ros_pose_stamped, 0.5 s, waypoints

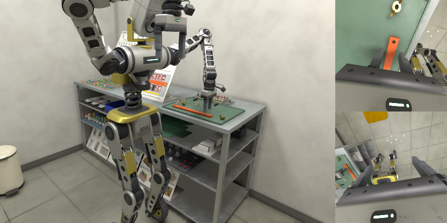R 365 -172 1268, 0 0 -100, 0 -100 0, 110. L 232 364 909, 0 0 -100, -2 -100 0, 42. Base. Camera 839 -754 1326, -60 73 -34, 76 64 2
right_pose: {position: {x: 0.3646, y: -0.1724, z: 1.2675}, orientation: {x: -1.000, y: 0.000, z: -0.001, w: 0.000}}
right_gripper: {position: 0.1100}
left_pose: {position: {x: 0.2319, y: 0.3645, z: 0.9090}, orientation: {x: 1.000, y: -0.011, z: -0.002, w: 0.000}}
left_gripper: {position: 0.0418}
base: {forward: 0.0000, left: 0.0000, turn_left: 0.000}

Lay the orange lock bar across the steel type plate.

right_pose: {position: {x: 0.3645, y: -0.1726, z: 1.2675}, orientation: {x: -1.000, y: 0.000, z: 0.000, w: 0.000}}
left_pose: {position: {x: 0.2348, y: 0.3620, z: 0.8705}, orientation: {x: 1.000, y: -0.012, z: -0.001, w: 0.001}}
base: {forward: -0.0001, left: 0.0000, turn_left: 0.000}
